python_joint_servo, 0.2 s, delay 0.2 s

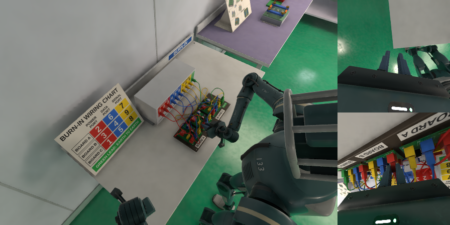R joints 66 44 -120 129 0 -99 -54, 387 -221 65, 74 -30 -60, 37 93 0, 13. L joints 77 81 -60 115 95 -102 12, 380 380 292, 8 -3 -100, -38 -92 0, 22. Torso joints 461. Base. Camera 251 398 1055, 30 -48 -82, -84 -54 1
right.servo_j([1.154, 0.774, -2.092, 2.250, 0.002, -1.726, -0.948])
right.gripper.move(0.013)
left.servo_j([1.350, 1.413, -1.048, 2.010, 1.650, -1.779, 0.206])
left.gripper.move(0.022)
torso.move(0.461)
base.move(0.000, 0.000, 0.000)

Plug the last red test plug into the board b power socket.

right.servo_j([1.148, 0.776, -2.093, 2.229, 0.010, -1.693, -0.946])
right.gripper.move(0.000)
left.servo_j([1.352, 1.405, -1.048, 2.004, 1.649, -1.785, 0.207])
